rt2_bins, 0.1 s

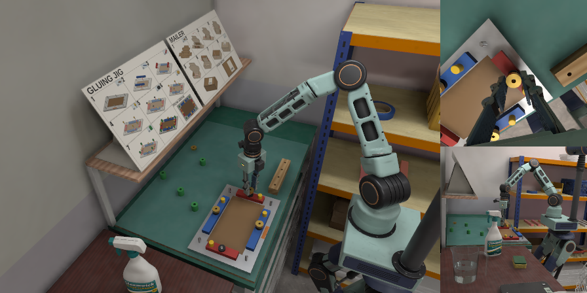R 472 -39 86, 0 0 -100, -42 -91 0, 29. Base. Camera 186 829 1010, 34 -71 -62, -91 -41 -3

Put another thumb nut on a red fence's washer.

0 128 128 126 128 128 128 255 128 128 128
